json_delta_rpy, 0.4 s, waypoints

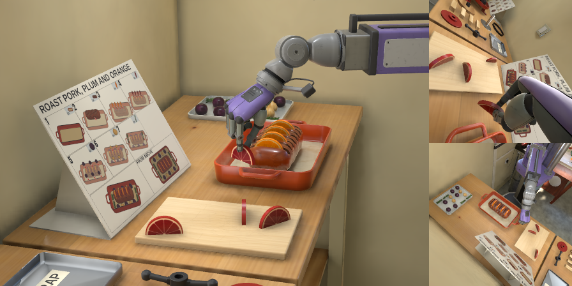R 524 417 123, 19 -8 -98, 40 92 1, 0, tips 15 38 121, 17 57 121, 7 32 73, -8 29 67, -17 31 59. Base. Camera -222 1684 648, 51 -79 -33, -84 -54 -2

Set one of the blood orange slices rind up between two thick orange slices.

{"arm": {"position": {"x": 13.0, "y": -103.6, "z": 22.9}, "rotation": {"roll": -0.3, "pitch": 0.4, "yaw": 27.5}, "thumb": {"thumb_x": 0.9, "thumb_y": 7.0, "thumb_z": -2.5}, "index": {"index_x": 1.0, "index_y": -6.0, "index_z": -2.0}, "middle": {"middle_x": 0.0, "middle_y": 0.0, "middle_z": -0.2}, "ring": {"ring_x": -0.3, "ring_y": 0.1, "ring_z": -1.6}, "little": {"little_x": 0.7, "little_y": 0.1, "little_z": 0.7}}, "base": {"forward": -0.3, "left": 0.0, "turn_left": 0.0}}
